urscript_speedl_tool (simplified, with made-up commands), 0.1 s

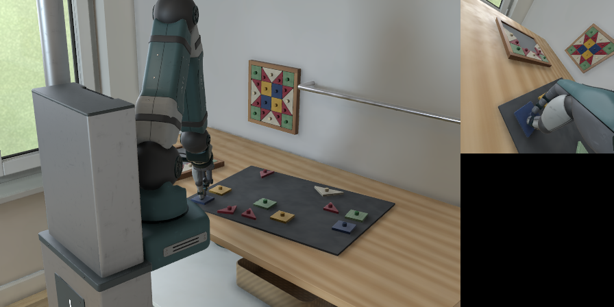R -81 681 1535, 0 100 0, 24 0 97, 1, tips 15 35 124, 16 59 125, 7 44 73. Base. Camera 710, 0 34 94, 100 0 0

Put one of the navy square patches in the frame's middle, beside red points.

speedl(in_tool([0.007, 0.030, -0.084, 0.00, 0.00, 0.00]), a=5)
rq_move(255)
set_thumb([0.000, 0.000, 0.000])
set_index([0.000, 0.000, 0.000])
set_middle([0.000, 0.001, -0.012])
set_base([0.000, 0.000, 0.00])
